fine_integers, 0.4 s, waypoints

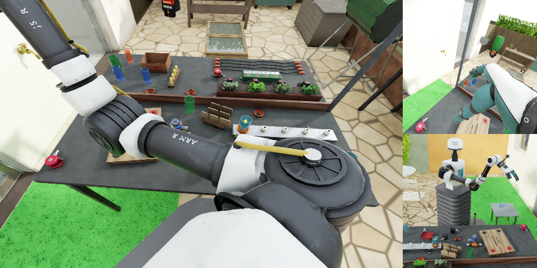R 648 14 1381, 42 25 -88, 84 -48 26, 96, tips 15 -12 123, 24 105 124, 6 106 125, -10 40 66, -21 39 60. Base. Head -43 54. Camera 47 -51 1530, 43 -40 -81, -68 -73 0
64818,1439,138103,25761,16011,7812,9600,1508,-1229,12299,2389,10538,12435,605,10631,12533,-989,4024,6624,-2141,3921,5970,0,0,0,-7502,9433

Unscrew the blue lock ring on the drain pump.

65682,-5154,137684,26388,11057,12750,9600,1492,-1200,12307,2311,10563,12424,611,10632,12533,-993,4035,6607,-2117,3849,6020,-4,-9,-1,-7496,9432
